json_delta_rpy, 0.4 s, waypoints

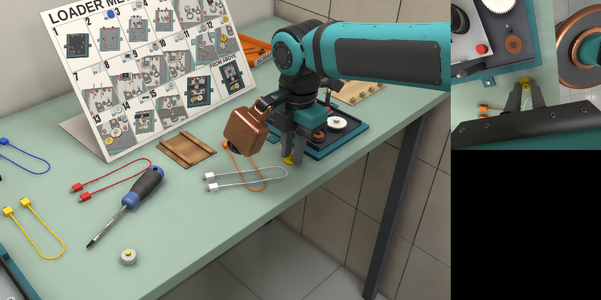R 364 299 866, 0 0 -100, -62 -78 0, 19. Base. Camera -414 302 1460, 79 13 -61, 16 -99 0

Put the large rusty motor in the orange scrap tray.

{"arm": {"position": {"x": 7.0, "y": -6.8, "z": 29.9}, "rotation": {"roll": 0.1, "pitch": -0.1, "yaw": 0.0}}}
